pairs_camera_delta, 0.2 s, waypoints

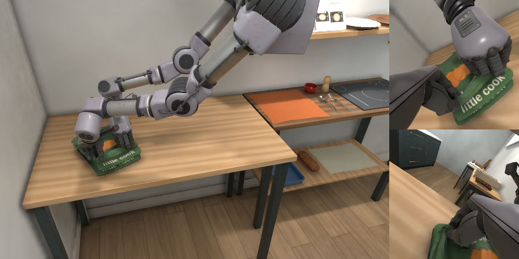R -257 59 1162, 12 83 54, 31 49 -82, 1, tips 15 36 125, 21 52 126, 5 53 126, -11 48 122, -28 48 109. L -353 101 1094, 11 82 56, 53 43 -73, 2, tips 11 -37 125, 21 -54 127, 5 -54 127, -11 -49 123, -28 -49 109. Base. Camera 756, 1 -84 -55

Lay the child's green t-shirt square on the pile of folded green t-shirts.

R: position x=+6 y=+5 z=-4 rotation rx=-0.8 ry=+0.3 rz=-0.4 grip=-1 thumb thumb_x=+4 thumb_y=+32 thumb_z=-15 index index_x=-2 index_y=-20 index_z=-9 middle middle_x=+0 middle_y=-11 middle_z=-6 ring ring_x=+0 ring_y=-1 ring_z=+0 little little_x=+0 little_y=+0 little_z=+0 | L: position x=+6 y=+5 z=-4 rotation rx=-0.9 ry=+0.3 rz=-0.5 grip=-2 thumb thumb_x=+8 thumb_y=-35 thumb_z=-17 index index_x=-2 index_y=+22 index_z=-10 middle middle_x=+0 middle_y=+12 middle_z=-7 ring ring_x=+1 ring_y=+2 ring_z=-1 little little_x=-1 little_y=-1 little_z=+0 | base forward=+0 left=+0 turn_left=+0.0
